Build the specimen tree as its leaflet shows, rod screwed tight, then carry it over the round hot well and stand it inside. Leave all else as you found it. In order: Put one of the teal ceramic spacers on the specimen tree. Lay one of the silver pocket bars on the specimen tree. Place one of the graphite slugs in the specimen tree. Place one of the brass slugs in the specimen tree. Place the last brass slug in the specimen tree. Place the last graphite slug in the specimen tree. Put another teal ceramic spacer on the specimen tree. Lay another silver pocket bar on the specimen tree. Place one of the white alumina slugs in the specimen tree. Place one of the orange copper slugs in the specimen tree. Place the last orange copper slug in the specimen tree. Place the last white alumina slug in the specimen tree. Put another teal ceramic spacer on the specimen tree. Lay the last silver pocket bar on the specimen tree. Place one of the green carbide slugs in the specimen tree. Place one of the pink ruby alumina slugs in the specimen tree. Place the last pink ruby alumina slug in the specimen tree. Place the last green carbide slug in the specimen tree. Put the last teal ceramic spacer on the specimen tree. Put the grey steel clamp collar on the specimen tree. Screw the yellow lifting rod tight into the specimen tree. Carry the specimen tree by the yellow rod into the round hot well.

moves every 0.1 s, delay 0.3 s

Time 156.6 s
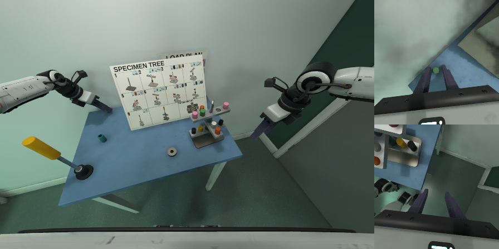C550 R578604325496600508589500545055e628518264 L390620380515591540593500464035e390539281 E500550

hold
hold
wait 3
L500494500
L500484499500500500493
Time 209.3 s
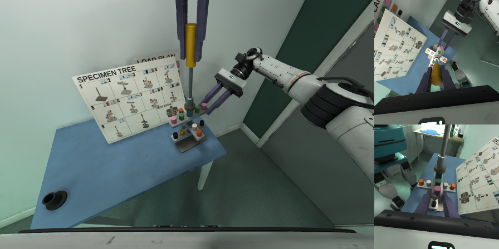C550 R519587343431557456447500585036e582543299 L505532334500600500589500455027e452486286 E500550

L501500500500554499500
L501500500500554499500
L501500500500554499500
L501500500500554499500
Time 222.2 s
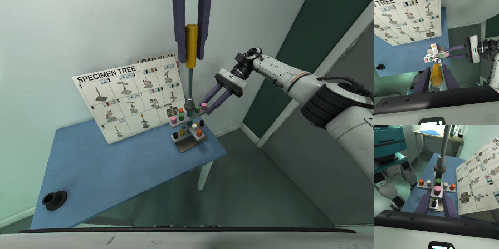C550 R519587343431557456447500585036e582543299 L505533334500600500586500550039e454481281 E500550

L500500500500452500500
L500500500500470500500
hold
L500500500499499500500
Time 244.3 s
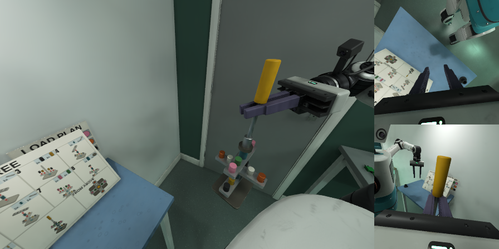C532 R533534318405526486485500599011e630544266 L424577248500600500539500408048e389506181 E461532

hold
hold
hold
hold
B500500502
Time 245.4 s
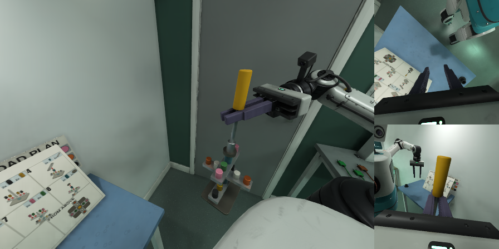C530 R526535320406527478478500597011e626545275 L422578242500600500545500411048e392507172 E457530

B496500527
B496500531
B496500534
B495500537
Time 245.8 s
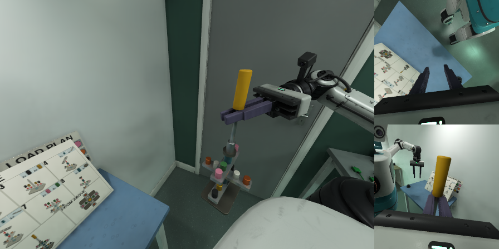C530 R526535320406526478477500597011e626545275 L422578242500600500545500411048e392507172 E457530

B494500540
B494499543
R500493497 B494499547
B494500550
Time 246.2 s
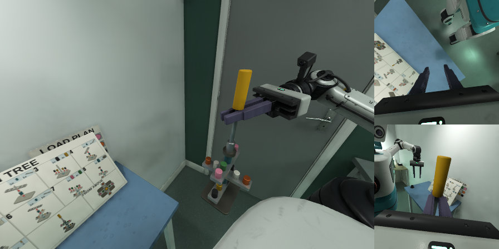C530 R526535320406526478477500597011e627545275 L422578242500600500545500411048e393507172 E457530

B493500552
B493500555
B492500558
L500500498 B492499561
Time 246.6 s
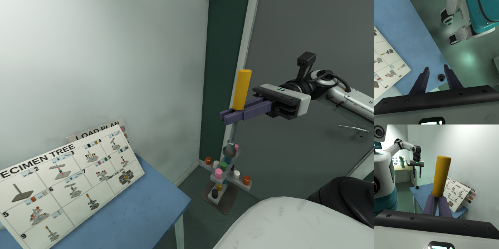C530 R525535320406527478477500597011e626545275 L422578242500600500545500411048e392507172 E457530

B492499563
B492499565
R500493498 B491500568
B490500570
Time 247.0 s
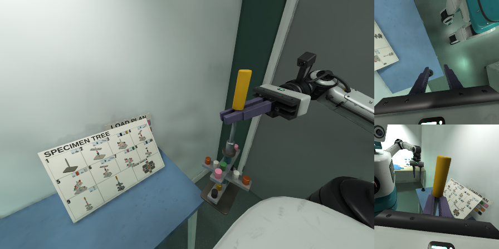C530 R525535320406526478477500597011e627545275 L422578242500600500545500411048e393507172 E457530

B490499572
B491499574
B491499576
L499500498 B490500577
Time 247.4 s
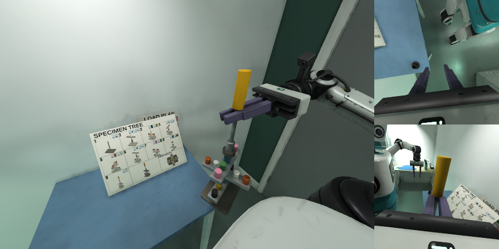C530 R525535320406527478477500597011e627545275 L422578242500600500545500411048e393507172 E457530

B489500578
B489499580
R501493497499500500500 B489499581
B489499582
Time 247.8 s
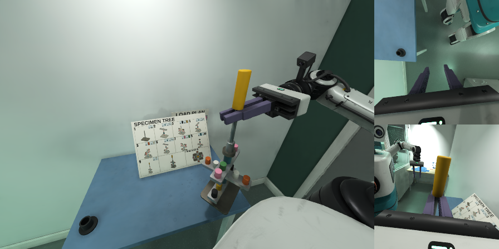C530 R525535320406527478477500597011e627545275 L422578242500600500545500411048e392507172 E457530

B489499583
B489499584
B489499585
B489499585
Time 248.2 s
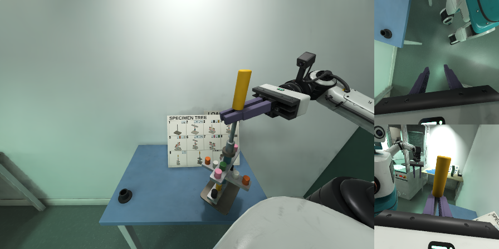C530 R525535320406526478477500597011e626545275 L422578242500600500545500411048e392507172 E457530

R500493498 B489499585
B489499585
B489499586
B489499586
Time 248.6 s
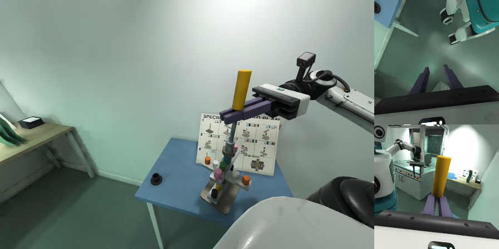C530 R525535320406526478477500597011e627545275 L422578242500600500545500411048e392507172 E457530

B489499585
B489499584
B489499584
B489500583
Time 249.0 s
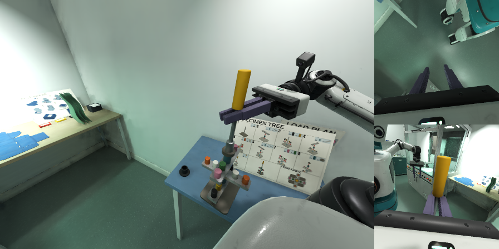C530 R525535320406526478477500597011e626545276 L422578242500600500545500411048e392507172 E457530

R501493497499500500500 B489500582
B489499581
B490499580
B490499579
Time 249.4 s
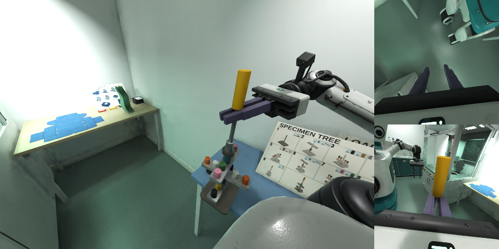C530 R525535320406526478477500597011e626545276 L422578242500600500545500411048e392507172 E457530

B490499578
B490499576
B490500574
B490500572
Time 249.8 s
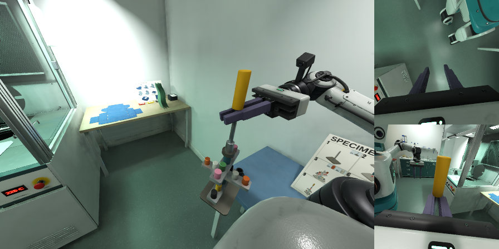C530 R525535320406526478477501597011e626545275 L422578242500600500545500411048e392507172 E457530

B491499570
R501493498 B491499567
B491499565
B492500563
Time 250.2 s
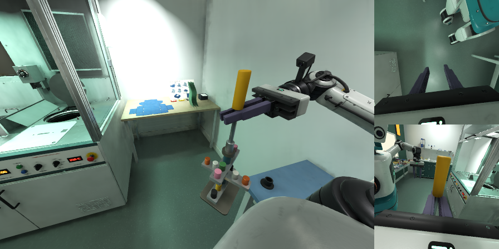C530 R525535320406526478477500597011e627545275 L422578242500600500545500411048e392507172 E457530

B493500561
B493500558
B492499555
R502493497 B493499553
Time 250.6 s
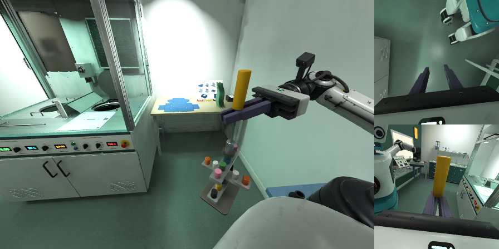C530 R525535320406526478477500597011e626545276 L422578242500600500545500411048e392507172 E457530

B493500550
L500500499 B494500547
B494500544
B495500540
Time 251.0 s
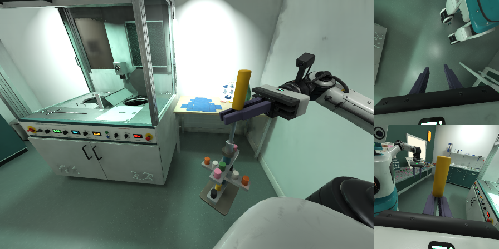C530 R525535320406525478477500597011e626545275 L422578242500600500545500411048e392507172 E457530

B495500537
R501493498 B496500534
B496500531
R501493498500501500500 B496500527
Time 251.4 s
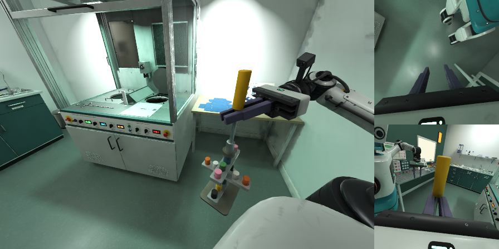C530 R525535320406525478477500597011e626545275 L422578242500600500545500411048e392507172 E457530

L500499499 B497500524
R501493497500500499500 L500499499 B497500520
B498500517
R501494498 B498500513
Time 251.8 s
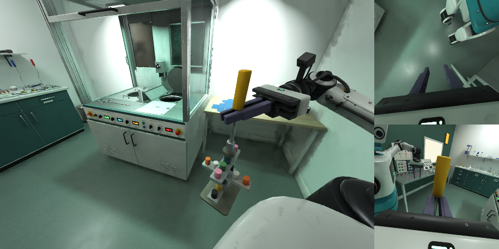C530 R526535320406525478478500597011e627545275 L422578242500600500545500411048e393507172 E457530

L500500499 B499500509
R501493498501500500500 B499500506
hold
hold
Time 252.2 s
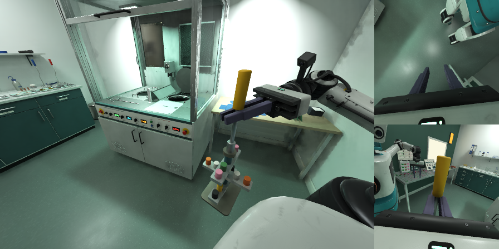C530 R526535320406526478478501597011e627545275 L422578242500600500545500411048e392507172 E457530

hold
hold
R501494498500500499500
hold
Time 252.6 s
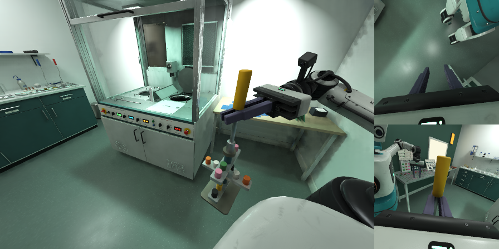C530 R526535320406526479478500598011e627545275 L422578242500600500545500411048e392507172 E457530

R501494498
hold
hold
hold
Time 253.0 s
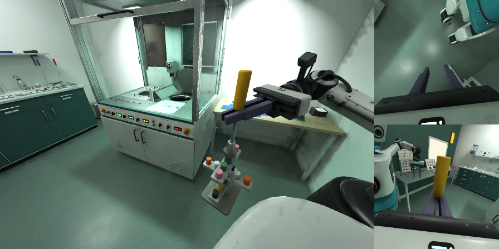C530 R526535320406527479478500598011e627545275 L422578242500600500545500411048e392507172 E457530

hold
hold
B502500500
B508500500
